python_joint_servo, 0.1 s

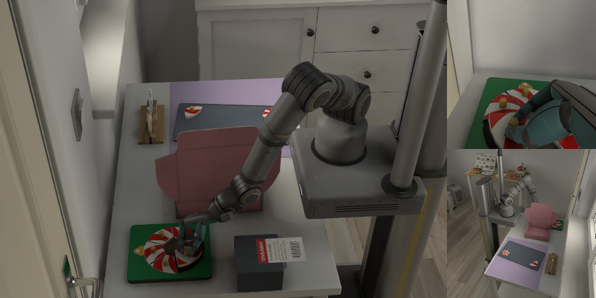R joints -52 47 -20 121 19 -33 62, 476 233 42, 26 52 -81, 91 -42 2, 2, tips 14 29 105, 14 50 106, 5 38 52. Torso joints 577. Base. Camera 439 1242 1200, -4 -77 -64, -100 6 -1
arm.servo_j([-0.911, 0.825, -0.345, 2.116, 0.325, -0.576, 1.076])
arm.gripper.move(0.002)
arm.move_thumb(0.014, 0.029, 0.105)
arm.move_index(0.014, 0.050, 0.106)
arm.move_middle(0.005, 0.038, 0.052)
torso.move(0.577)
base.move(0.000, 0.000, 0.000)

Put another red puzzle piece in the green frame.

arm.servo_j([-0.907, 0.843, -0.338, 2.109, 0.319, -0.594, 1.080])
arm.gripper.move(0.000)
arm.move_thumb(0.015, 0.039, 0.102)
arm.move_index(0.015, 0.040, 0.103)
